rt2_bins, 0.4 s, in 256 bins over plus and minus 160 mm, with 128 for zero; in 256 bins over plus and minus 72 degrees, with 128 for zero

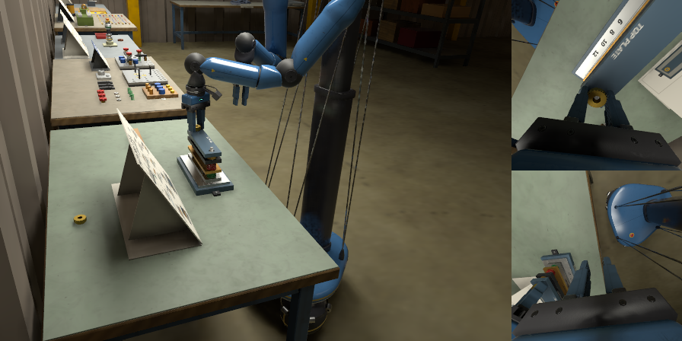R 293 -116 200, 11 5 -99, -97 24 -9, 26. L 513 -77 152, 0 0 -100, 97 24 0, 32. Base. Camera 1240 1159 691, -57 -69 -44, -79 61 5

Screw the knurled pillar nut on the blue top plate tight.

0 128 128 128 128 128 128 184 128 128 129 128 128 44 255 128 128 128
